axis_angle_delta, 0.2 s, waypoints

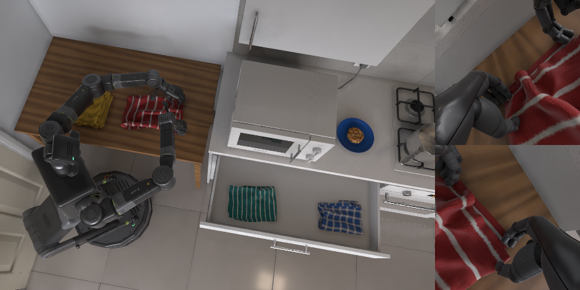R 588 34 803, -30 16 -94, 90 -28 -34, 34, tips 15 23 125, 24 71 125, 6 71 125, -10 40 66, -22 39 60. L 677 190 796, 1 -1 -100, -72 69 -2, 35, tips 16 -22 124, 21 -72 125, 4 -73 125, -12 -72 121, -28 -74 109. Base. Camera 349 -611 2441, 22 26 -94, 84 -55 5

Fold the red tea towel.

right position: -0.2 -0.3 -0.2; rotation: 0.07 0.63 -0.77 0.9; gripper: 3.4; thumb: 0.0 0.0 0.0; index: 0.0 0.0 0.0; middle: 0.0 0.1 0.1; ring: 0.0 0.0 0.0; little: 0.0 0.0 0.0
left position: 0.0 0.0 -0.1; rotation: -0.14 -0.72 0.68 0.1; gripper: 3.6; thumb: -0.1 0.1 0.0; index: 0.0 0.0 0.0; middle: 0.0 0.0 0.0; ring: 0.0 0.0 0.0; little: 0.0 0.0 0.0
base: 0.0 0.0 0.0
